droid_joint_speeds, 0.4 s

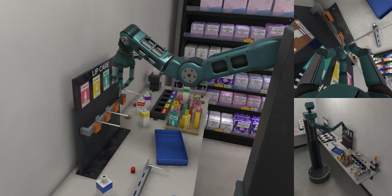R joints -81 57 62 -29 -85 -132, 233 609 329, 0 13 -99, -88 -48 -6, 0, tips 0 -6 149, 10 6 153, -5 3 151. Torso joints 832. Base. Camera -679 244 708, 88 23 -41, 28 -96 5

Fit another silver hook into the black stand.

[0.01, 0.08, -0.44, -0.02, 0.33, 0.18, 0.78, 0.000, -0.002, 0.003, 0.004, 0.002, 0.005, -0.002, 0.001, 0.005, 0.000, 0.000, 0.000, 0.000]
